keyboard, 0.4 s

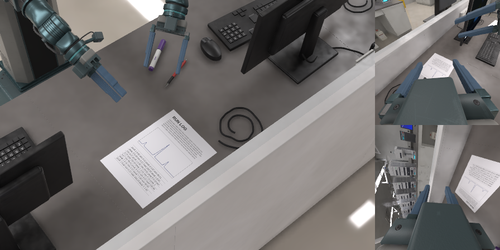R -130 1324 930, 71 44 -54, -36 90 26, 40. L -16 1342 1043, -21 52 -83, -98 -5 21, 80. Camera 1630, 3 84 53, 100 -4 0

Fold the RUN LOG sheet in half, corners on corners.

R> a1 f41 L> f41 w1
